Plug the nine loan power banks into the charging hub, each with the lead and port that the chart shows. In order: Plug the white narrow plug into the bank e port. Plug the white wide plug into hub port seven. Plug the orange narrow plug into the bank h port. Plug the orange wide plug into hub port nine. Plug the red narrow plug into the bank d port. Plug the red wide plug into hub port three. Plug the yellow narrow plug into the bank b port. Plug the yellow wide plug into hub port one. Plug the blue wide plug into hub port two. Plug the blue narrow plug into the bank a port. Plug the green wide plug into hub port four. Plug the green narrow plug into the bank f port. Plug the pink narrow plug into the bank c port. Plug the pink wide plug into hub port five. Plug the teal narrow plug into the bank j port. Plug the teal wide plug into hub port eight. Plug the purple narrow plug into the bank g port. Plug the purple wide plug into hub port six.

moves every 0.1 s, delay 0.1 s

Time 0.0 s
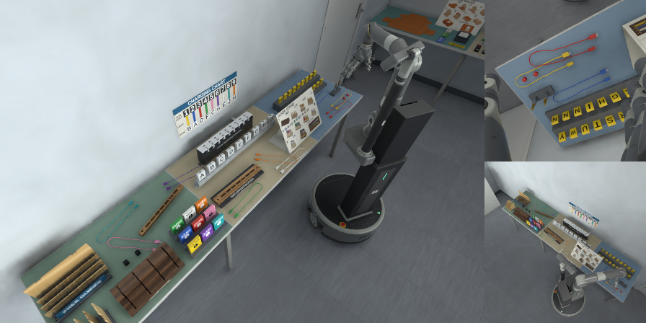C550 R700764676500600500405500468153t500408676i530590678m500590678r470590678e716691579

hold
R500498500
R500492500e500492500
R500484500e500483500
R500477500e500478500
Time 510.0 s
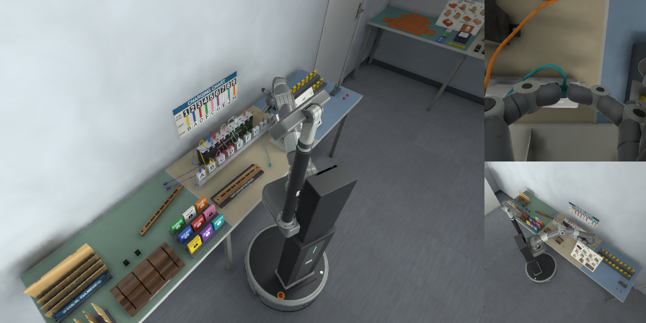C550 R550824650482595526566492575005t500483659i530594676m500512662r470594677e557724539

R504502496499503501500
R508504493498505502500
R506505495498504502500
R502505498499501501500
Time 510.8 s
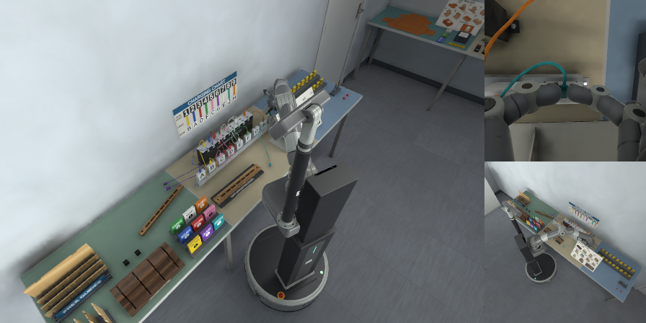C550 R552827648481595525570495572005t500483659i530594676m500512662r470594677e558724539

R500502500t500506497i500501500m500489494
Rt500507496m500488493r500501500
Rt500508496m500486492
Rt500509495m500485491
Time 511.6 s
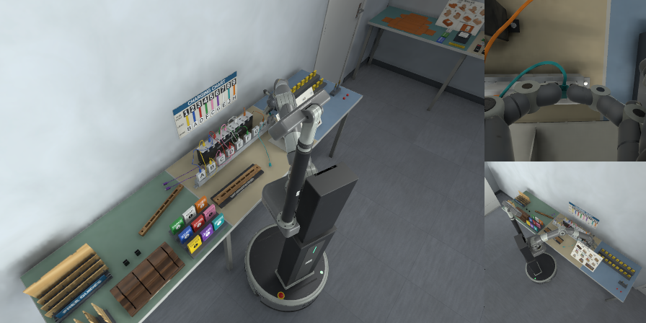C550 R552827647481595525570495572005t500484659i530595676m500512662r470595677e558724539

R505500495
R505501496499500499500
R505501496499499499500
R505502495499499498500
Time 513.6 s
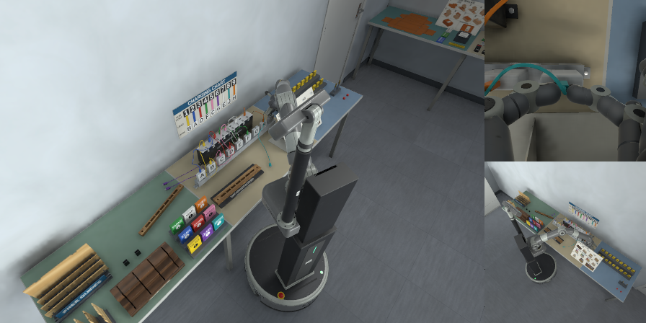C550 R556828644483596523569495572006t500483659i530595676m500511661r470595677e559723538

R500499500t500496500m500504500
R500497500t500495500m500505500
R500497500t500496499i500514492m500507499r500514492
Rt500498499i500519489r500517491
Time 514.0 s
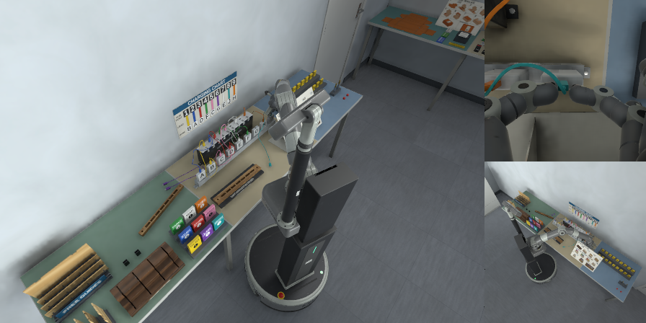C550 R556827644483596523569495572013t500479659i530595676m500515661r470595677e559722538

Ri500520488r500517490
Ri500517488m500501500r500515489
R501498500t500497500i500512491m500504500r500508494
R503487498t500494500i500508493m500506500r500508493
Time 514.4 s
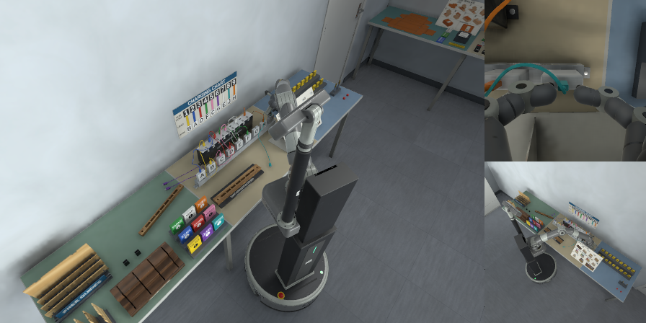C550 R555827644483596523569495572019t500478658i530618662m500520660r470613667e559722538

R504473495t500495500
R503459489501502500500i500502498r500505496
R500451484502503500500
R493448479503505499500r500504496
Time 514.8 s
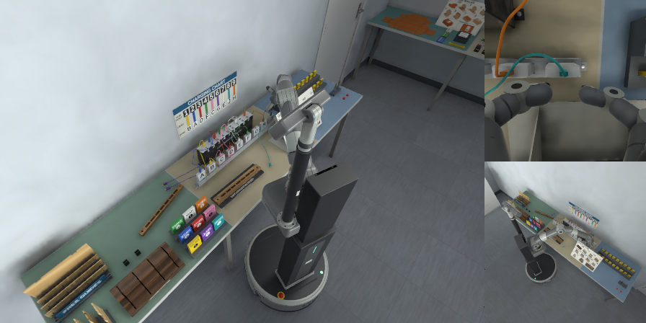C550 R557814641484596525570494571029t500473658i530624657m500525660r470617664e559714534

R486449474505506499500r500505496
R480452470507506499500r500505495
R477455466507506498500e481459449
R478463459506505497500e483463446
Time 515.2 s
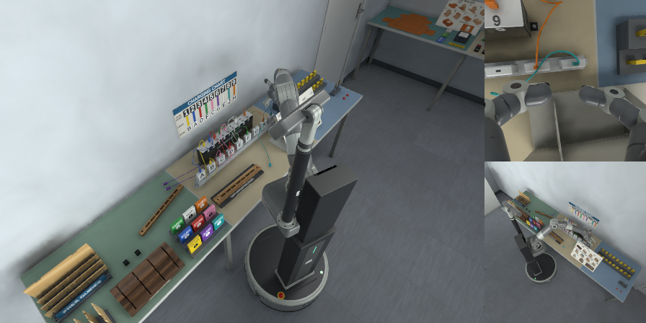C550 R550792630487593535576487563030t500473658i530624657m500526660r470623659e554694516

R479472453505505497500e488466445
R485486447503506497500
R490500444500507496500e497478453
R493510444498508495500e500484461
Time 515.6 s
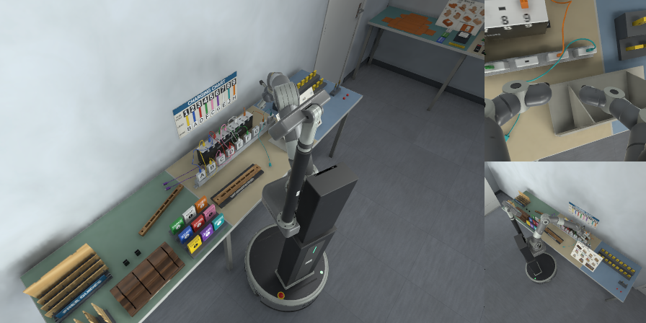C550 R543782609494590543581479555030t500473658i530624657m500526660r470624657e549679492

R494514446496509494500e498489466
R495516445494509494500e495492471
R496517445492510495500e495494475
R497520445490511496500
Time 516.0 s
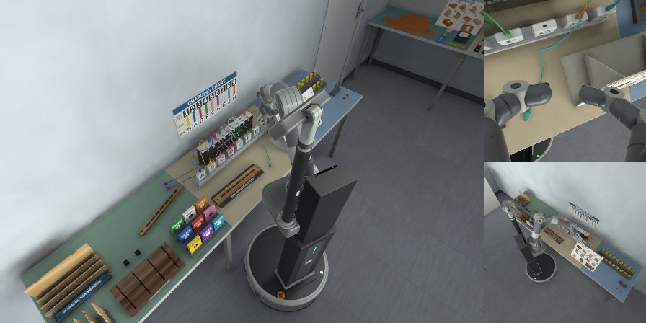C550 R541788584506592538586476545030t500473658i530624657m500526660r470624657e549673476

R499524447487512496500
R503531453483513497500
R507540460480514497500
R512547470478515498500
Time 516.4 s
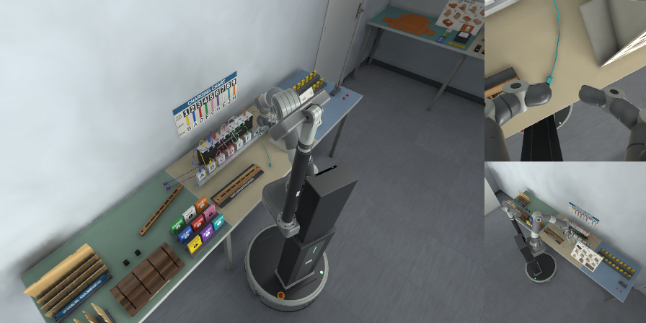C550 R541800562515598517592480533030t500473658i530624657m500526660r470624657e546672472

R514552478476516499500
R514555484476514499500
R512556488477512500500
R509556492480510501500
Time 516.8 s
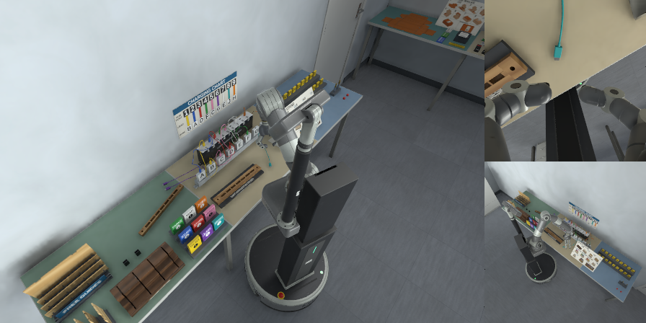C550 R547822552517596479598487518030t500473658i530624657m500526660r470624657e532685491

R507555496483507501500
R504547498489504501500
R501535499
R500519499
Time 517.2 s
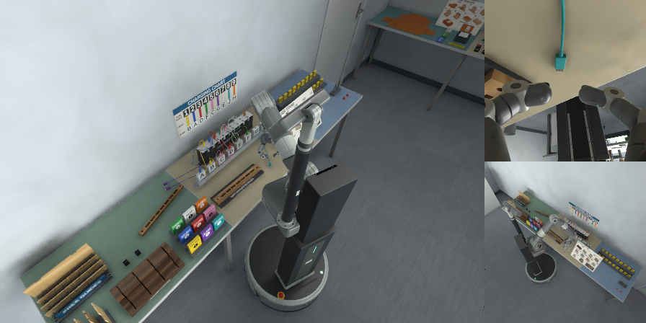C550 R549844550513589457599491511030t500473658i530624657m500526660r470624657e527706514

hold
hold
hold
hold
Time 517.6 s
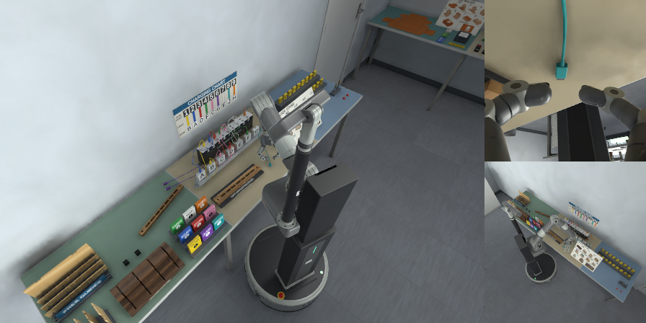C550 R549847550513590458599491511030t500473658i530624657m500526660r470624657e527709517

R500507500t500503500m500497500
R500514501501501500500t500502499m500498499r500500501
R500517501t500504498i500495504m500493497r500496503
R500517500502501500500t500500499i500501500m500499500r500500501
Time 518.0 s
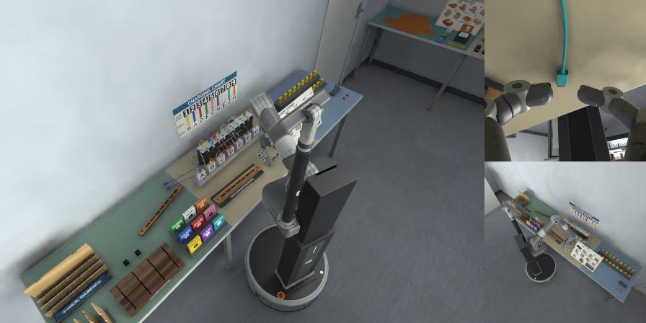C550 R549851550513590458599491510026t500474657i530624657m500524659r470625657e526711518

R500514499t500503499i500497503m500494498r500497503
R500510499t500501501i500503498m500501502r500503498
R500506500t500501500i500499501m500497499r500499501
R500504500t500500501i500502498m500502502r500502498
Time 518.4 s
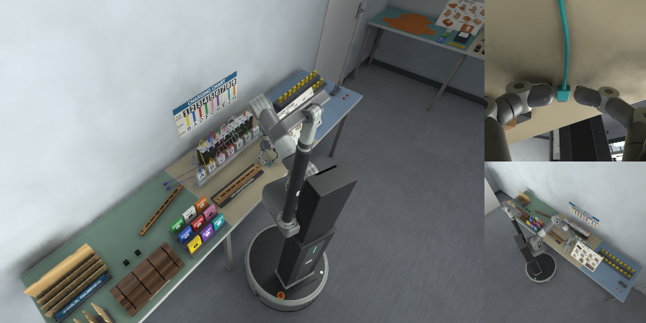C550 R549857550512591460599491509021t500476657i530624658m500520659r470624658e525715520

Rt500500501r500501499
hold
Rt500499502
hold
Rt500503502m500496500
Rt500504501m500495500
Rt500504501m500495500
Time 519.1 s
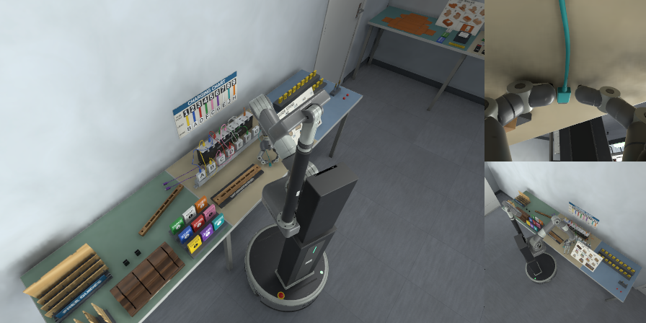C550 R549857550512591460599491509021t500477657i530625657m500521660r470625657e525715520

Rt500504501m500495500
Rt500503501m500495500
Rm500495500
Rt500498501m500499500
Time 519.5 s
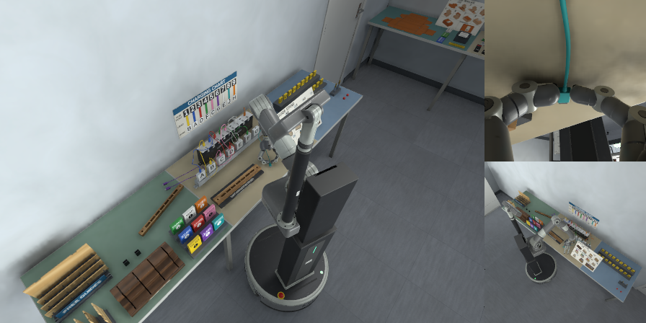C550 R549857550512591460599491509010t500482657i530625657m500515660r470625657e525715520

Rt500501499i500497503m500495497r500497502
Rt500502498i500494505m500495496r500496504
Ri500493506m500494497r500494505
Rt500504499r500494505
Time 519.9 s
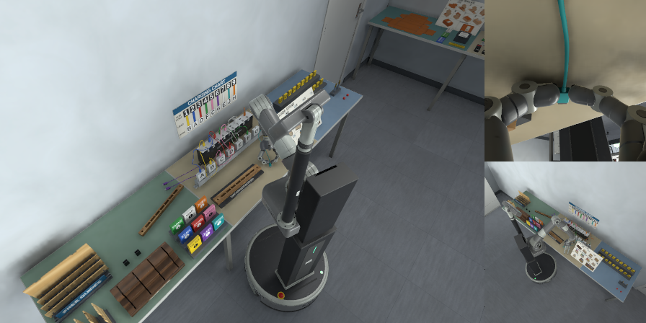C550 R549857550512591460599491509009t500482657i530621660m500514660r470622659e525715520

Rt500504499i500495504m500493497
Ri500495504m500492496r500495503
R501499500t500505498i500495504r500495503
R501486500502498501500i500495504m500491496r500495503
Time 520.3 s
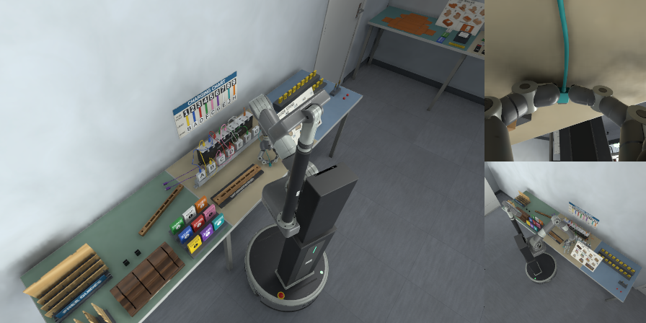C550 R549857550512591460599491509009t500482658i530618663m500513660r470615665e525715520

R500471499504496503500t500507497m500490495r500496503
R499459498509493505500i500496503m500489495r500495504e507458469
R499454499513490507500i500494504m500490495r500493504e513450459
R498451499514489508500i500494504r500492505
